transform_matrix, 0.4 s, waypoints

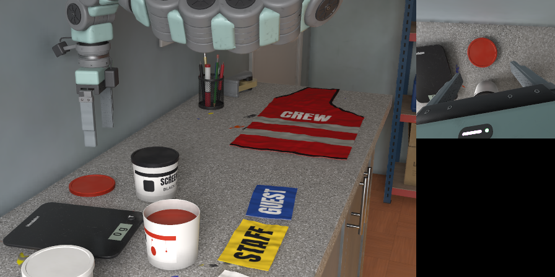R 613 -110 130, 0 0 -100, 0 -100 0, 110. Base. Camera 234 1023 539, 12 -93 -34, -99 -13 0
matrix: 1.000 -0.002 -0.002 0.613 -0.002 -1.000 -0.002 -0.110 -0.002 0.002 -1.000 0.130; gripper: 0.110
base: 0.000 0.000 0.000

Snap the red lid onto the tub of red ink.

matrix: 1.000 -0.002 0.000 0.613 -0.002 -1.000 -0.001 -0.109 0.000 0.001 -1.000 0.130
base: 0.010 -0.086 0.139
